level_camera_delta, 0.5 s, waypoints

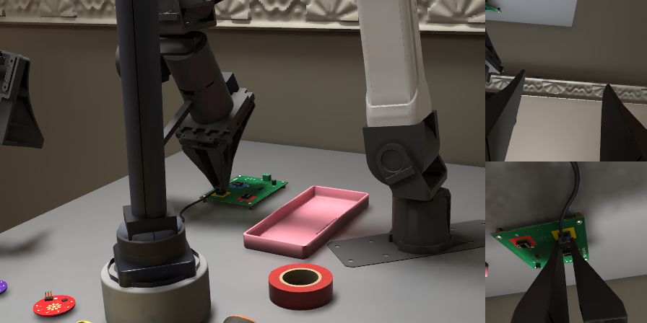R -47 315 934, 25 87 42, -85 0 52, 10. L -291 223 880, 51 38 77, -80 -11 58, 75. Camera 340, -2 29 96, 100 5 0

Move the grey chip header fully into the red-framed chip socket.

R500499500500500500505 L500500500
